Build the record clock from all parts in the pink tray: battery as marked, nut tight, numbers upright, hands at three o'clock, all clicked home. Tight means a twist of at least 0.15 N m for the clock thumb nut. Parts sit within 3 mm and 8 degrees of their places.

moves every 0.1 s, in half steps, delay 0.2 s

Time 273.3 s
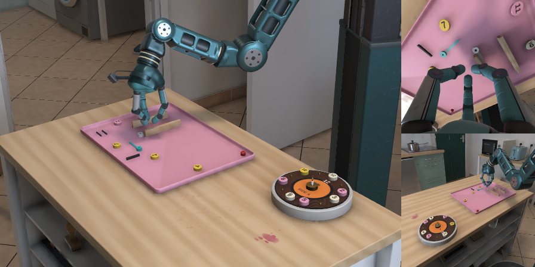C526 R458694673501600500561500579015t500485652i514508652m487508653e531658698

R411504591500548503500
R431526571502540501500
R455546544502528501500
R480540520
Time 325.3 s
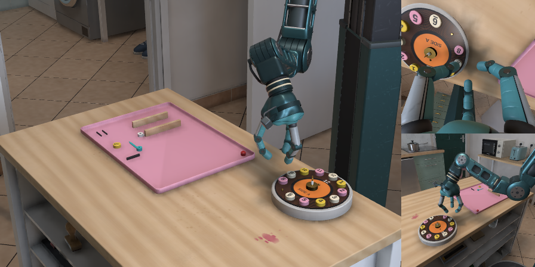C526 R538689610500600499453501588041t500471652i525515653m475514652e557654682

R379500557502488501500
R380498558495472506500
R382496560488456516500
R393492558481444533500
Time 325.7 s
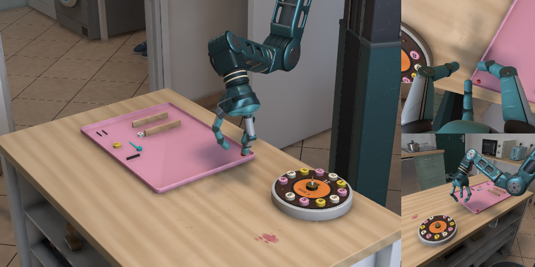C526 R517689621500600500453500588042t500471652i525515653m475514652e550653684

R405490552474440548500
R418488547477436558500
R428490541487434565500
R431490536499434569500
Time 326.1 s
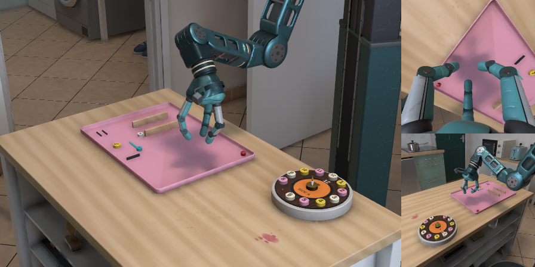C526 R491687633479596480422495562042t500471652i525515653m475514652e543652690

R436494533511436570500
R439494529523438567500
R441496529534438562500
R443496527545438553500
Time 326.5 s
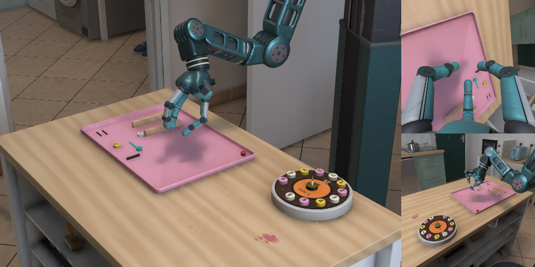C526 R477685641450579464414455522042t500471652i525515653m475514652e546654694

R444500526557440544500
R445500521564440532500
R447500521566438521500
R450500520567436510500
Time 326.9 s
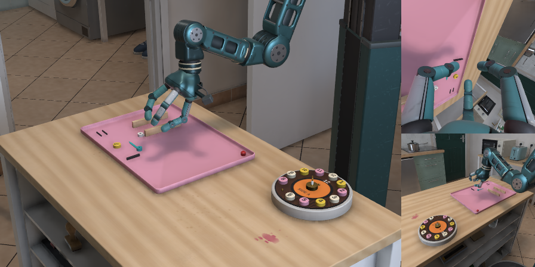C526 R466685646439571463433430476042t500471652i525515653m475514652e544653693

R453504520567434500500
R454504518565432493500
R455504517562430491500
R457504518555426489500
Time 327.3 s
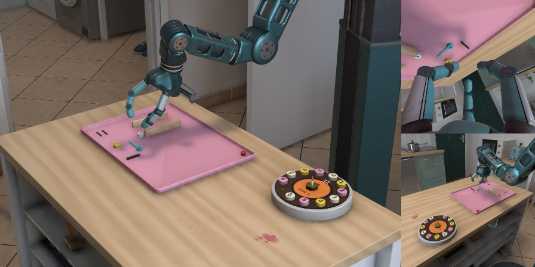C526 R455686651450583474468454417042t500471652i525515653m475514652e531645684

R460504518550422490500
R461508519545418489500
R463510517539416487500
R465516517533414485500
